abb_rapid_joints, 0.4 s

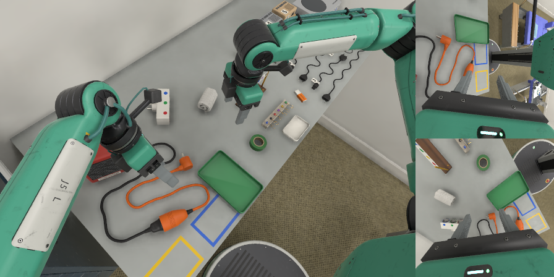R joints 113 48 -105 107 105 -88 -5, 554 -236 255, -1 0 -100, -88 48 0, 66. L joints 103 21 -97 80 -45 94 -38, 550 21 278, -51 -21 -83, -86 20 47, 60. Torso joints 608. Camera 399 126 764, 25 -42 -87, -75 -66 10
T_ROB_R: MoveAbsJ [112.9,48.1,-104.7,107.3,105.1,-88.3,-4.6], vmax, fine, tool0;
T_ROB_R: g_MoveTo 66.4;
T_ROB_L: MoveAbsJ [103.1,20.7,-96.9,80.4,-44.7,94.4,-38.4], vmax, fine, tool0;
T_ROB_L: g_MoveTo 59.6;
Set_torso [607.7];

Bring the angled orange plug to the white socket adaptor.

T_ROB_R: MoveAbsJ [108.1,43.1,-105.1,105.2,101.9,-84.4,-27.6], vmax, fine, tool0;
T_ROB_L: MoveAbsJ [100.1,29.3,-99.6,89.8,-37.8,72.3,-14.0], vmax, fine, tool0;
